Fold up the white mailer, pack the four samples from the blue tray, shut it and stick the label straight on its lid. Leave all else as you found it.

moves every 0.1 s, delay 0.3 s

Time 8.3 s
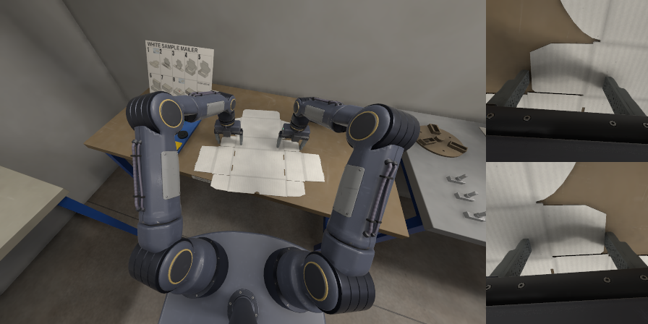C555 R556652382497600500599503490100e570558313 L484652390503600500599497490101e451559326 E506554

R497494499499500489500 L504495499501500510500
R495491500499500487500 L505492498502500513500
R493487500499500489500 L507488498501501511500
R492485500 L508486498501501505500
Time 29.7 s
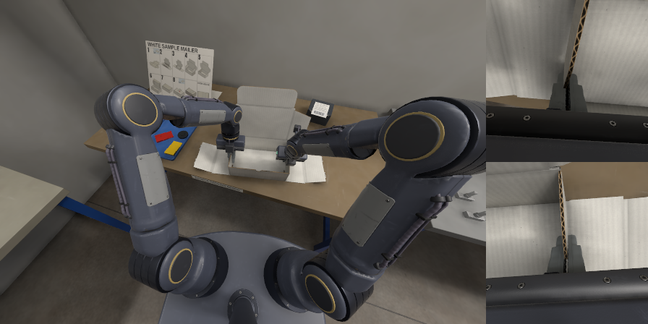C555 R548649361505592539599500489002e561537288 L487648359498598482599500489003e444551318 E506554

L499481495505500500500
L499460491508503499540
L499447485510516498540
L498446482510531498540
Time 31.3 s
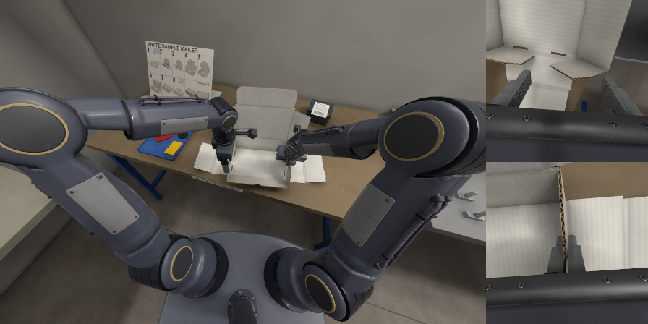C555 R548649361504592539599500489002e561537288 L486627345501599511490511401096e429538294 E506554

L500501500500500500496
L500507501500501500500
L500512504500502500500
L500509507500502500500
L501502511
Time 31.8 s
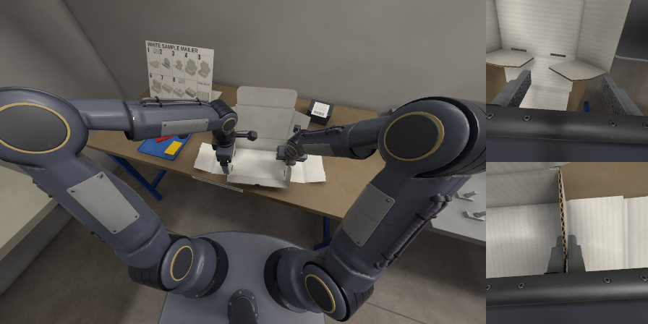C555 R548649361504592539599500489002e561537288 L486628345501599511489511401096e429538294 E506554

L502498512
L502499513
L502500513
L502501514
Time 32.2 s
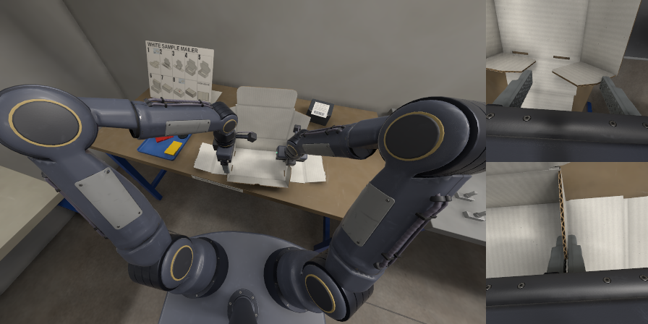C555 R548649361504592539599500489002e561537288 L486631348501599510487510401092e430539298 E506554

L502502515
L502504514500500500500
L502508514491500501500
L502512513483500502490e509525538
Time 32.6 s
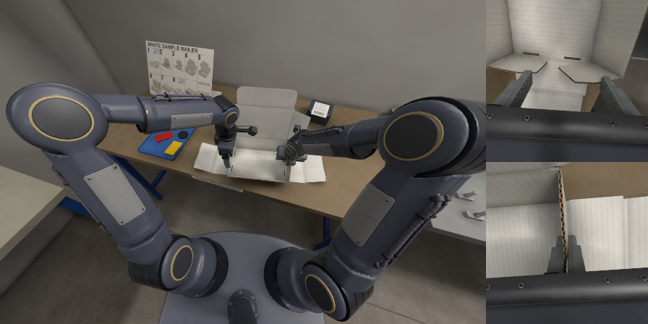C555 R548649361504592539599500489002e561537288 L487630354501600509487510401092e431541302 E506554

L501512511488500502500
L500509507498500500480
L500510503502500500500
L499509501503500500494
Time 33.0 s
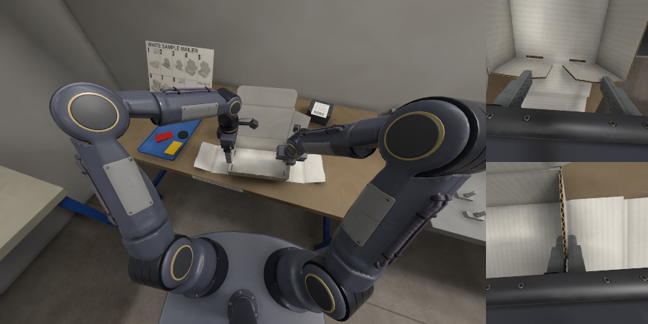C555 R548649361505592538599500489003e562538288 L488632359500600499487499401093e434547312 E506554

L499510502503500500500
L499511502504499499494
L499511502
L499511502503500500500
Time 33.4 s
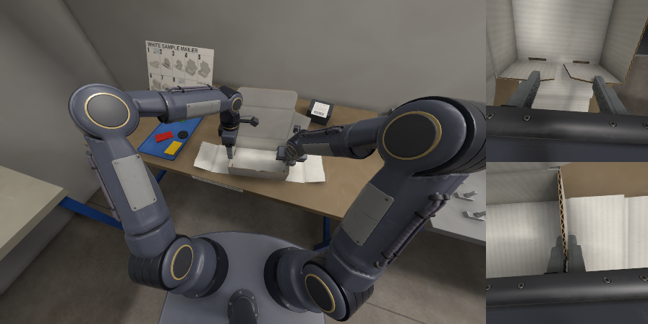C555 R548650361504592538599500489003e561538289 L488633362499600495486495401071e435549314 E506554

L499511502503500500500
hold
hold
R499497500500499500521
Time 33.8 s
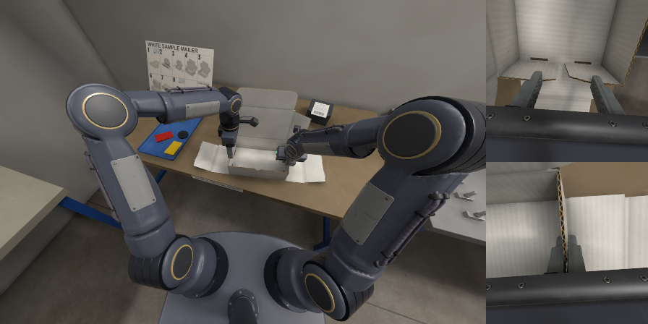C555 R548650361504593537599500489003e562538289 L488633362500600497487497401066e435548314 E506554

R499494500
R499494500
R498493500
R500480499497500501500 L499510500
R503464498494501501478
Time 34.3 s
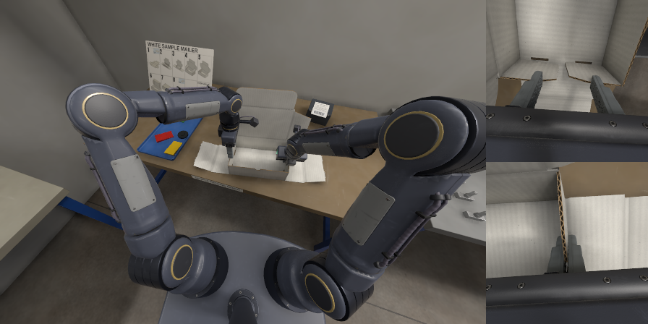C555 R548649361504593537599500489003e562538288 L488633362500600497487497401065e435548314 E506554

R506452496491502502500
R511451493490501504500
R528470490490500510500
R546493488490498516500
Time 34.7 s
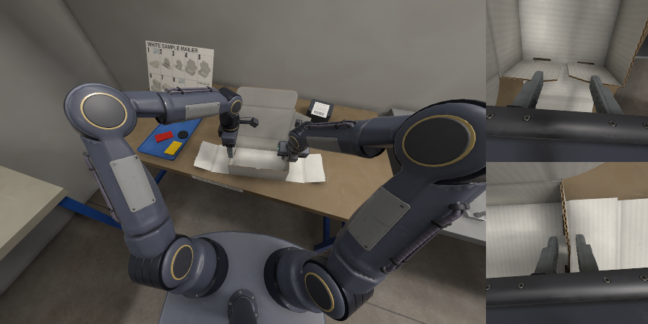C555 R548641361504594534599500489024e566536284 L488634363500600500487500401063e435548313 E506554

R554506488490498518500
R554507489491498518500
R551510490492498518500
R548515491493498518500
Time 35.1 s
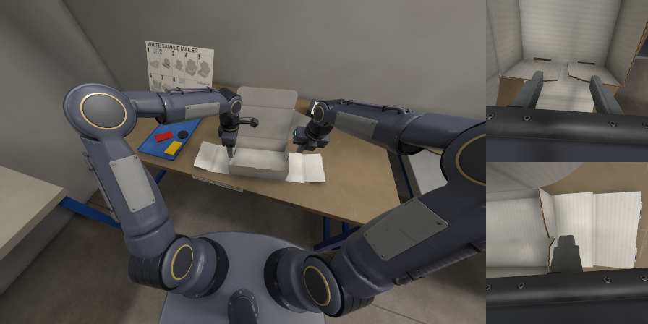C555 R560629357491598520599512488000e576536276 L488634363500600500487500401063e435548313 E506554

R539522494496498516500
R529527498499499514500
R523528500501499512500
R518526500501500510500
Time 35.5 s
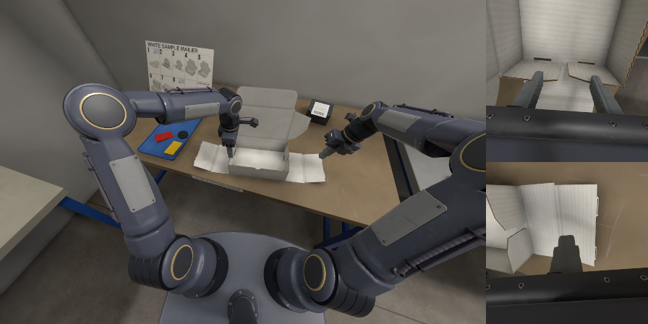C555 R582633352464593507592537488000e587542280 L488634363500600500487500401063e434548313 E506554

R510516500501500505500
hold
hold
hold
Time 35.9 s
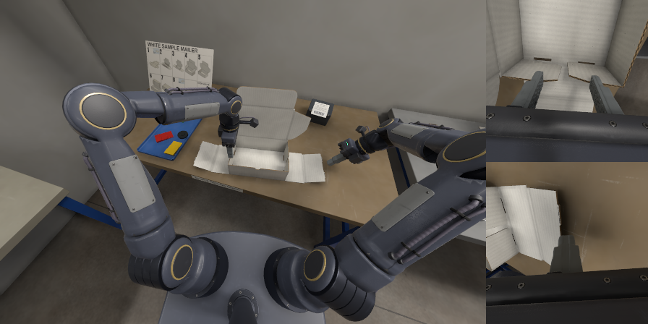C555 R592645352447585507584553489000e597552288 L488634363500600500487500401063e434548313 E506554

hold
hold
hold
R499500500
